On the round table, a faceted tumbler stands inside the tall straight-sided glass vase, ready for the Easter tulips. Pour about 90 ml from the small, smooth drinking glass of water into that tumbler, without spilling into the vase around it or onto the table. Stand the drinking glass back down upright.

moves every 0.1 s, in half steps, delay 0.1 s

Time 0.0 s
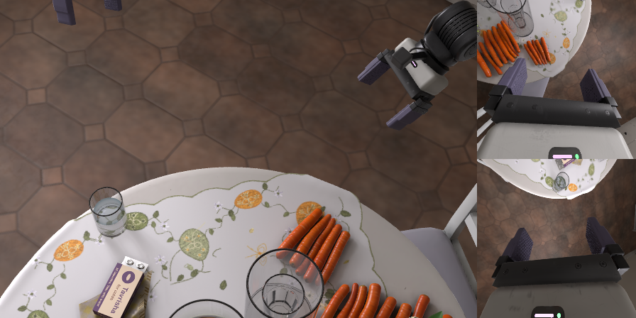C558 R437733472507585448435465433094e402729562 L563745434437573474461499592094e653744491

hold
L493502499
L481502498
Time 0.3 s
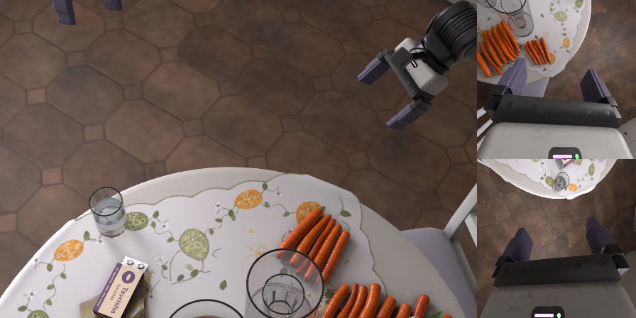C558 R437733472507585448435465433094e402729562 L563745434437573474461499592094e653744491

L458506497499498503500
L432510494497498504500
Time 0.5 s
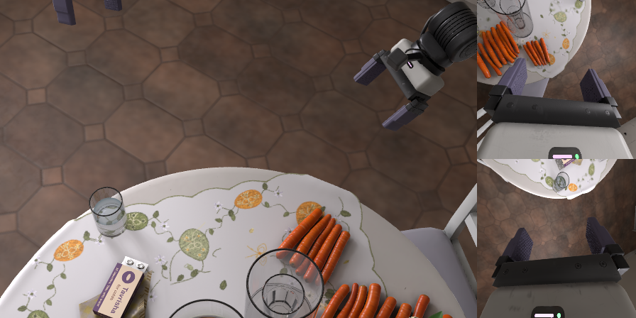C558 R437733472507585448435465433094e402729562 L561746434437573474461499592094e652743490

L419514494497496504500e474464448
L417514495497496504500e452514450
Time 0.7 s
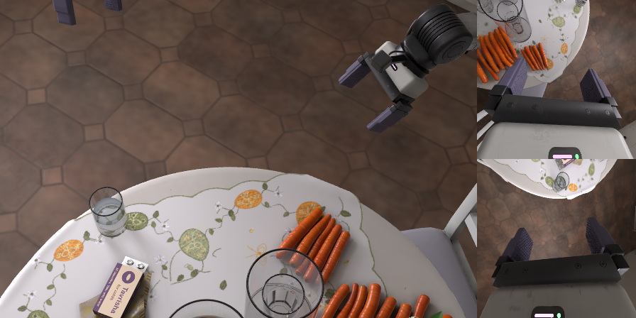C558 R437733472507585448435465433094e402729562 L553747434436572473460499592094e651739486

L415516496498496505500e432560454
L404522497496496506500
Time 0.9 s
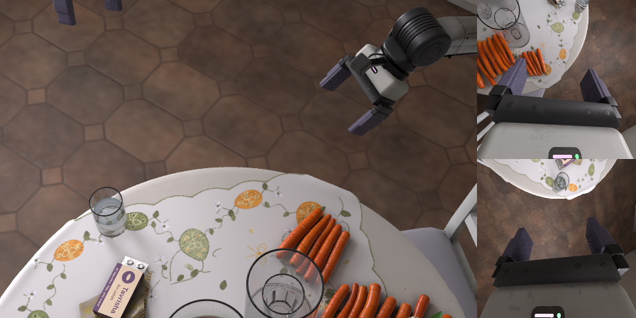C558 R437733472507585448435465433094e402729562 L545749433436571471459500591094e647739481

L392526494496496506500
L384526496496496506500
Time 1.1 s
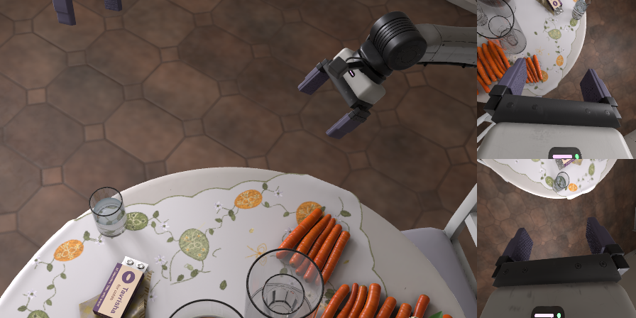C558 R437733472507585448435465433094e402729562 L535751433435569469457500590094e638747476

L382528497496496506500
L385532498496496506500
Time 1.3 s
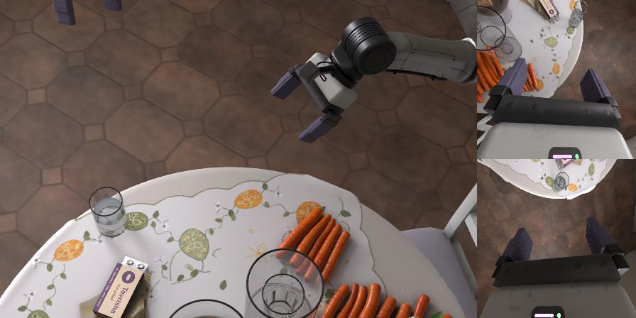C558 R437733472507585448435465433094e402729562 L523754432434567468456500590094e627755472

L386536497496496504500
L388540496496496504500
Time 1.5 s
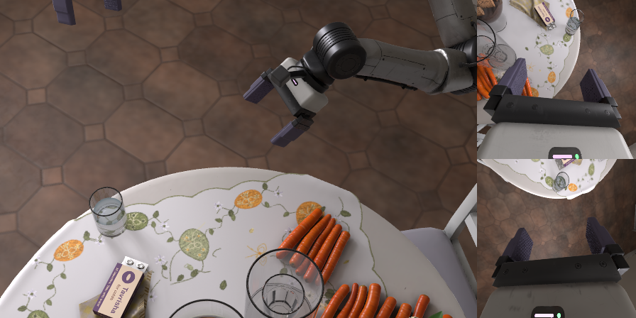C558 R437733472507585448435465433094e402729562 L511757432433566466455500589094e615761469

L390542495496496506500
L392546494496494506500
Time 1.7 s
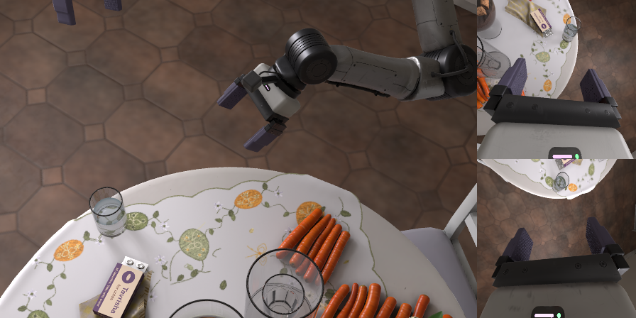C558 R437733472507585448435465433094e402729562 L499761431432564464454500589094e604766468

L394548493496494506500
L394552493496494506500
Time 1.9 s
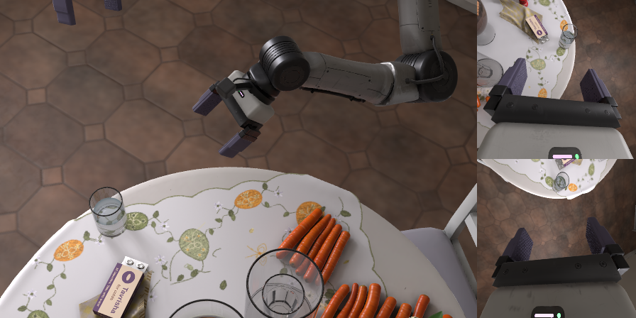C558 R437733472507585448435465433094e402729562 L488766431432562462452501588094e594770469

L395556493496494506500
L399562491496494506500
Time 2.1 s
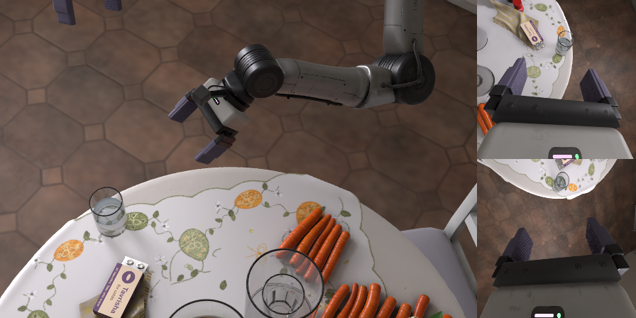C558 R437733472507585448435465433094e402729562 L477771430431561460451501587094e584773470

L404566488496496506500
L410574485496496506500
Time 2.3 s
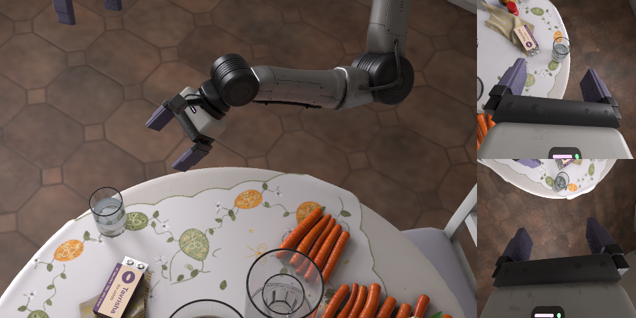C558 R437733472507585448435465433094e402729562 L466777429430559459449500586094e574775473

L417578482498496505500
L432576481499496503500
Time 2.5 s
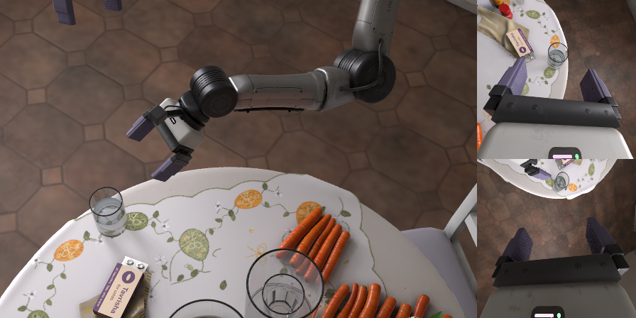C558 R437733472507585448435465433094e402729562 L457784428430557457448500586094e566777475

L451566482
L472550485
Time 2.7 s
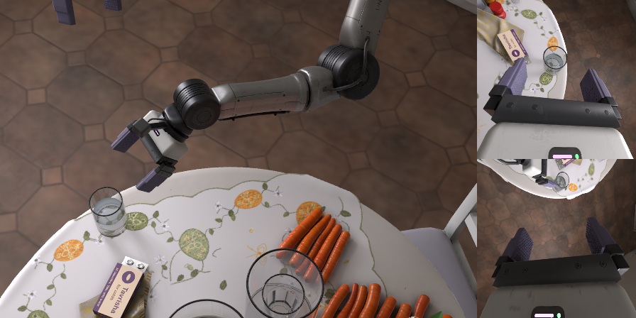C558 R437733472507585448435465433094e402729562 L450791426430556456447500585094e558777478

L486536489
L496520493
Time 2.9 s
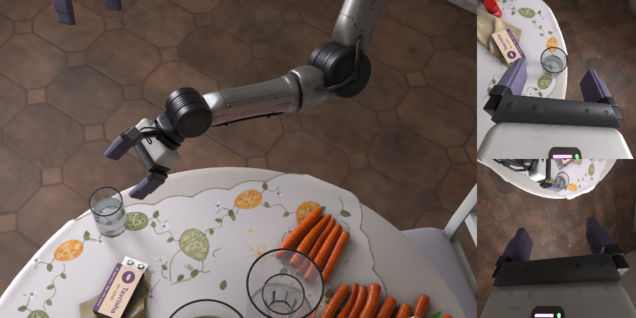C558 R437733472507585448435465433094e402729562 L447796425430556456447500585094e554777479

hold
hold
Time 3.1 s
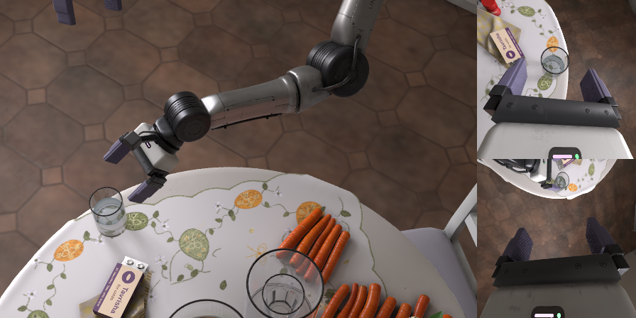C558 R437733472507585448435465433094e402729562 L446797425430556456447500585094e553777479

hold
L502502499
L502502499
L502502499
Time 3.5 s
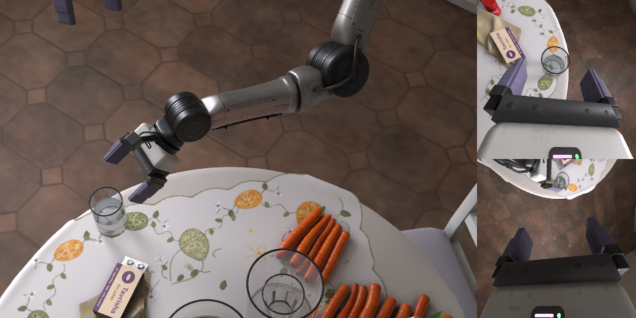C558 R437733472507585448435465433094e402729562 L447797424430556456447500585094e553777479

L502502499
hold
hold
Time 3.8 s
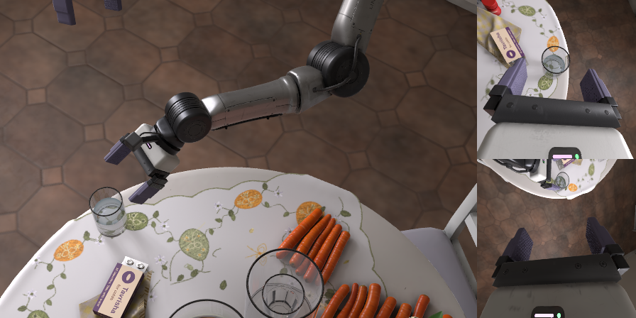C558 R437733472507585448435465433094e402729562 L447798424430556456447500585094e553777479

hold
L496510497
L493524495
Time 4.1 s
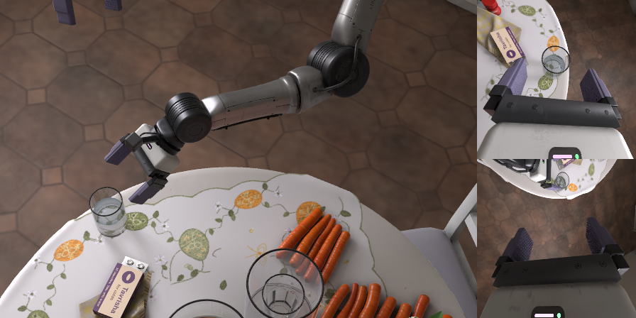C558 R437733472507585448435465433094e402729562 L447798424430556456447500585094e553777479

L485544492
L478558487500500500495
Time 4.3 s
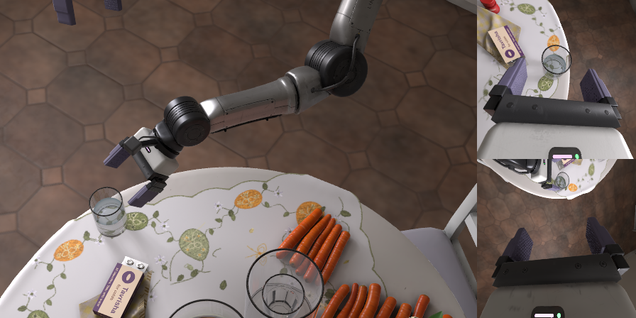C558 R437733472507585448435465433094e402729562 L446801423430556456447500585094e552777480

L471564483
L468560480500500500490
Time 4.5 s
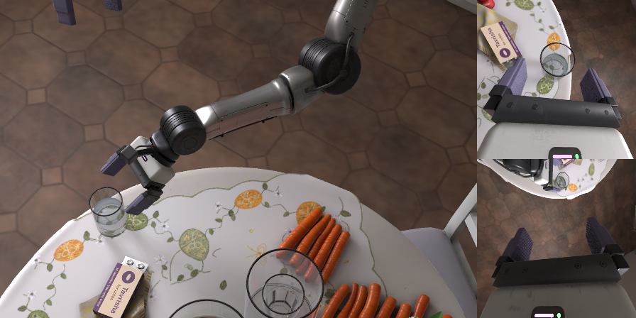C558 R437733472507585448435465433094e402729562 L443808422430556456447500585094e549776481

L470548481
L474536484498500501485
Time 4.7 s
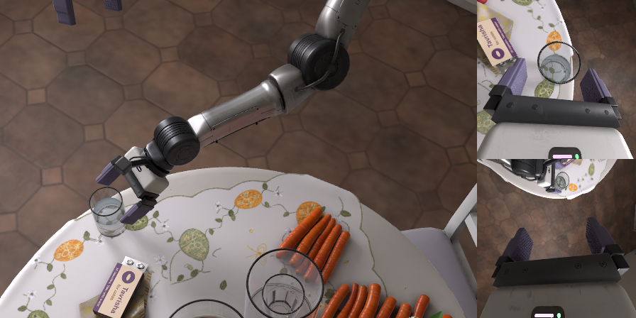C558 R437733472507585448435465433094e402729562 L440814420430556456447500585092e543774481

L483522488
L490514494
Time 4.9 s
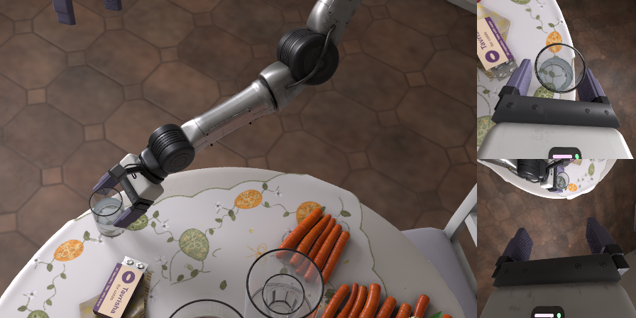C558 R437733472507585448435465433094e402729562 L438817419429556456447500585079e538770482

L496506496
hold
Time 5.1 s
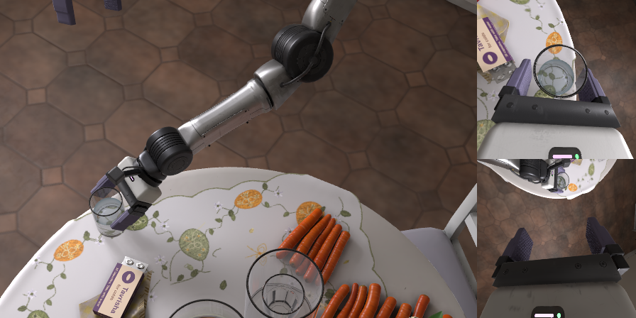C558 R437733472507585448435465433094e402729562 L437818418429556456447500585079e535768482

hold
L500498500500500500460
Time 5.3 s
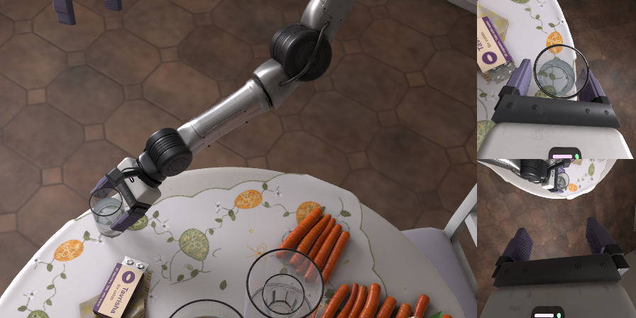C558 R437733472507585448435465433094e402729562 L437818418430556456447500585079e534768482

L500500500500500500460
L500500500500500500460
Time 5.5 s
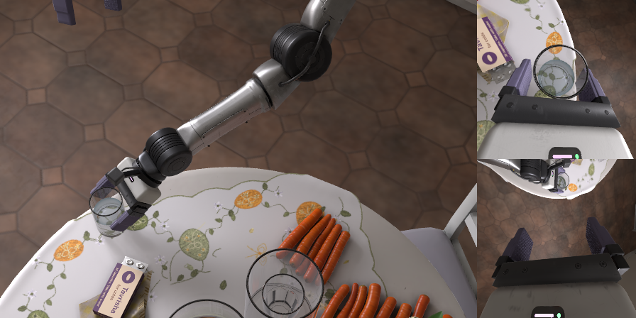C558 R437733472507585448435465433094e402729562 L437818418430556456447500585079e534768482

hold
L500498500500500500460
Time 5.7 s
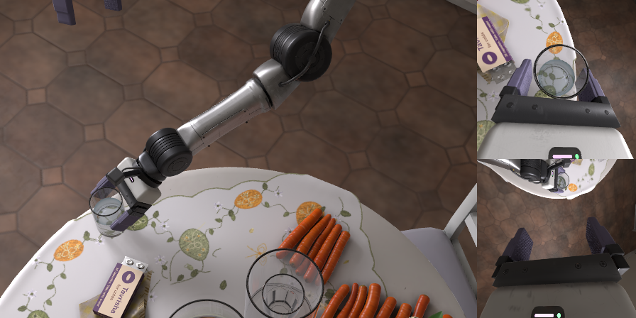C558 R437733472507585448435465433094e402729562 L437818418429556456447500585073e534768482

L500500500500500500460
L500500500500500500490
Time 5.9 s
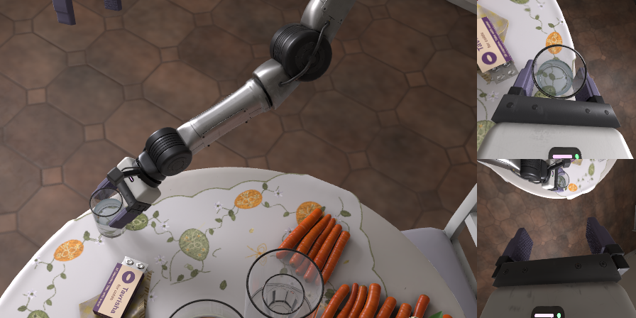C558 R437733472507585448435465433094e402729562 L437818418429556456447500585066e534768482

L500500500500500500490
L500500500500500500490
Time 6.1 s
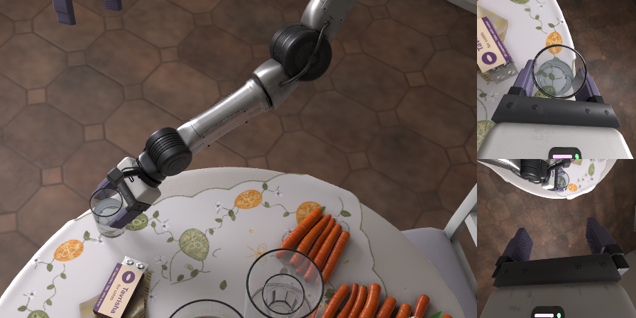C558 R437733472507585448435465433094e402729562 L437818418429556456447500585066e534768482

hold
hold
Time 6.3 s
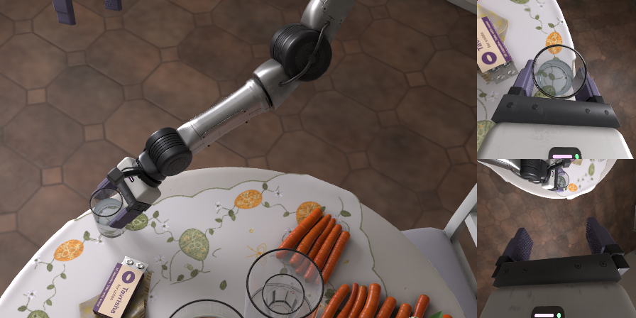C558 R437733472507585448435465433094e402729562 L437818418429555456447500585066e534768482

hold
hold
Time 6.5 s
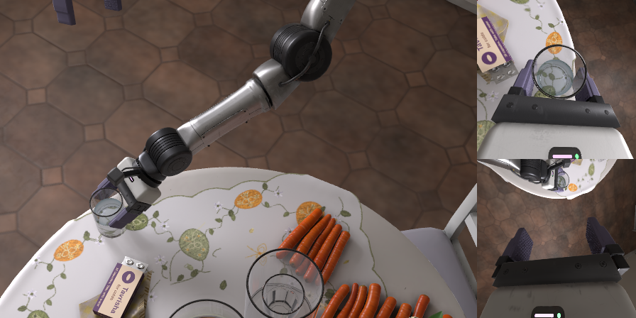C558 R437733472507585448435465433094e402729562 L437818418429556456447500585066e534768482

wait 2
L500498500
hold
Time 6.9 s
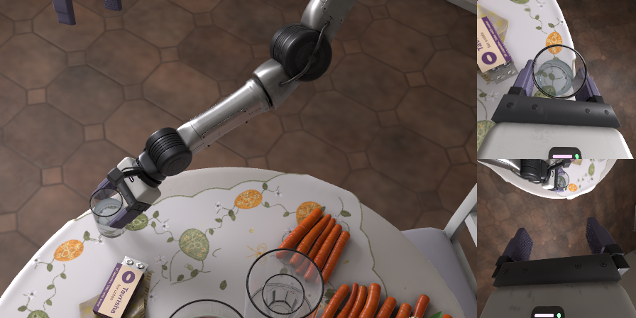C558 R437733472507585448435465433094e402729562 L437818418429556456447500585066e534768482

hold
hold
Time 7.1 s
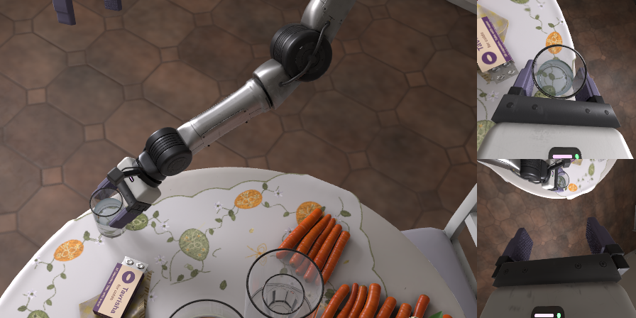C558 R437733472507585448435465433094e402729562 L437818418429556456447500585066e534768482

L500490500
L500478500
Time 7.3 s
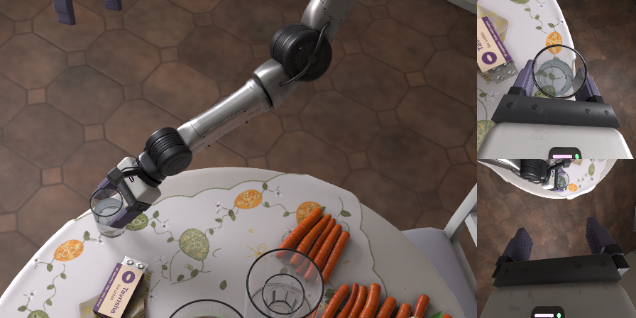C558 R437733472507585448435465433094e402729562 L437818418429556456447500585066e534768482

L506460495
L514444488
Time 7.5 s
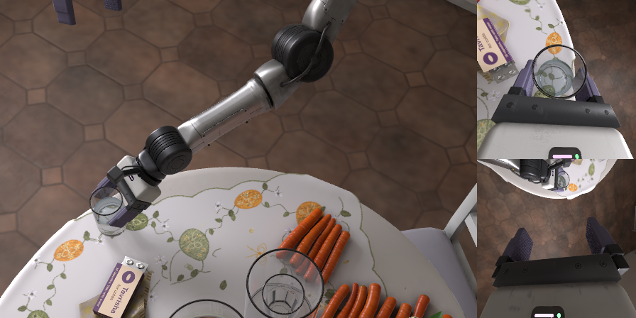C558 R437733472507585448435465433094e402729562 L437816418430556456447500585066e535769482

L532426479500496500500
L547416469500492500500
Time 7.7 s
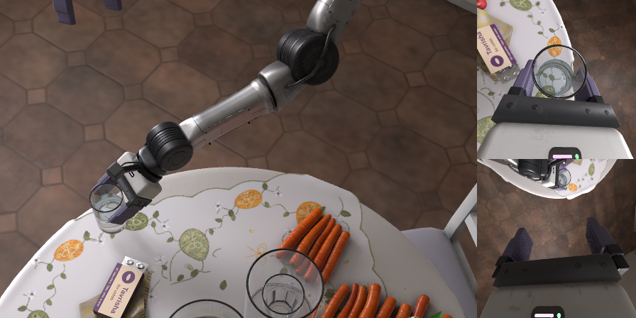C558 R437733472507585448435465433094e402729562 L438811417430556456447500585066e538769480

L561416460501488502500
L570422456504484504500
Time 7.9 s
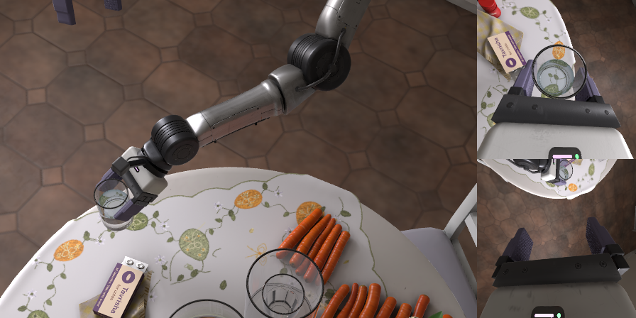C558 R437733472508585448435465433094e402729562 L443803415431556454445500583066e544771478

L577428452508480507500
L579434449509478509500
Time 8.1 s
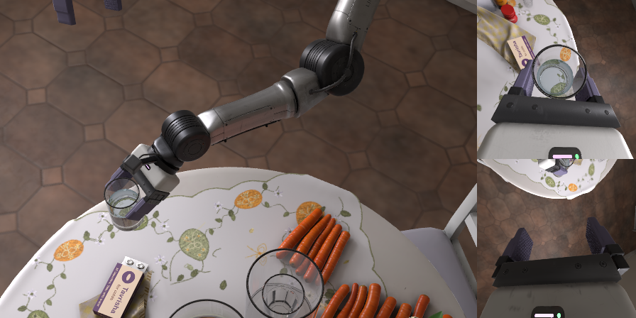C558 R437733472508585448435465433094e402729562 L449795410433556451441499580066e551771475

L583440447512476510500
L585444446513474513500
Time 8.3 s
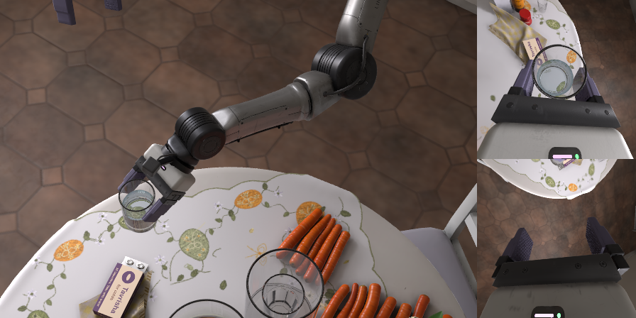C558 R437733472508585448435465433094e402729562 L458788406435556448435494576066e556771473

L587450447516472514500
L589454446517470516500
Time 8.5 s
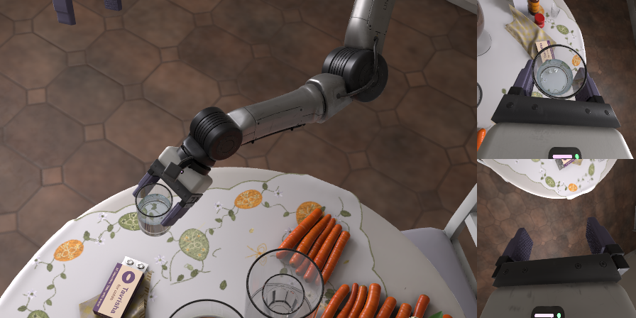C558 R437733472507585448435465433094e402729562 L466782400438556445429488569066e562771471

L587460447518470518500
L585464446517472520500
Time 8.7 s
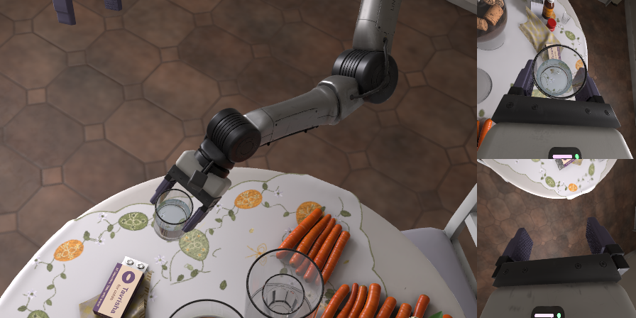C558 R437733472508585448435465433094e402729562 L475778395441556443423480560066e566771470

L584470449517474520500
L583476451519476520500
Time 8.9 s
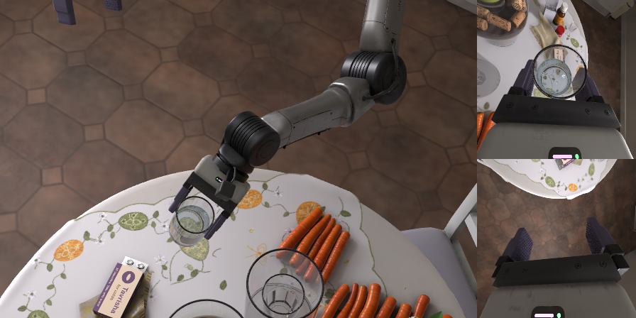C558 R437733472507585448435465433094e402729562 L484774389443556440419471550066e570770469

L579482453520476521500
L574486456520478521500
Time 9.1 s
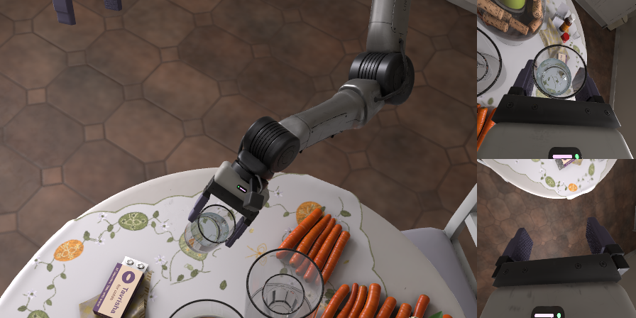C558 R437733472507585448435465433094e402729562 L493772384444556439417462541066e574770468

L561490465516482519500
L546494472512486514500
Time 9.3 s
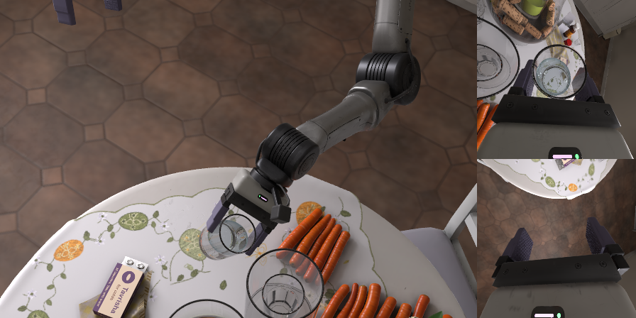C558 R437733472507585448435465433094e402729562 L500771380444556439418453531066e577769467

L529498483507490510500
L517498489505494506500
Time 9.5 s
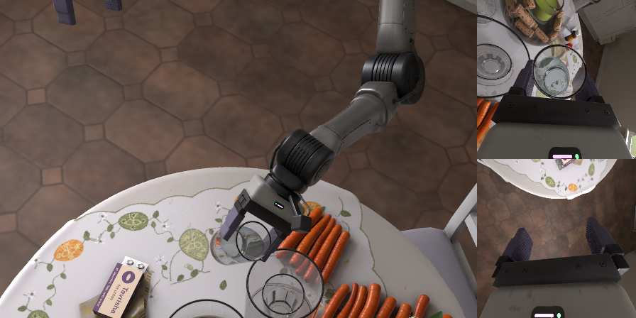C558 R437733472508585448435465433094e402729562 L506770377445556439419447525066e579769467

L507498496
L503498496
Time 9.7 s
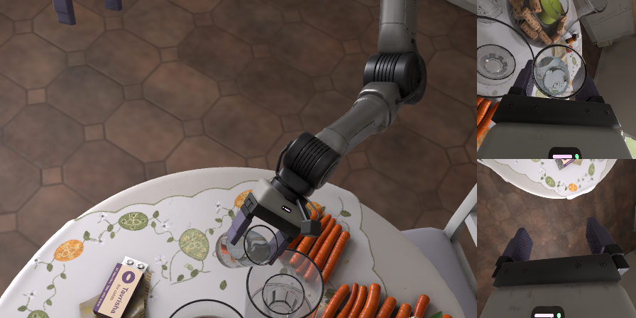C558 R437733472507585448435465433094e402729562 L508770376445556438420445522066e579769467

hold
hold
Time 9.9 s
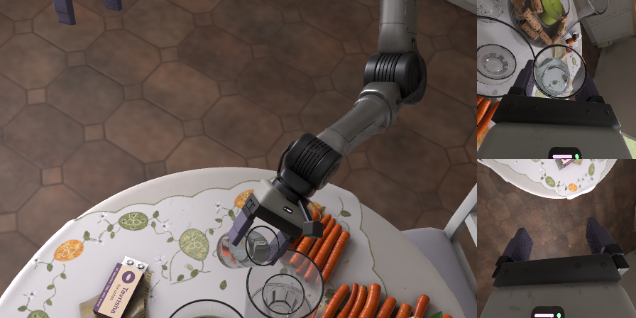C558 R437733472507585448435465433094e402729562 L508770376445556438420444521066e579769467

hold
hold
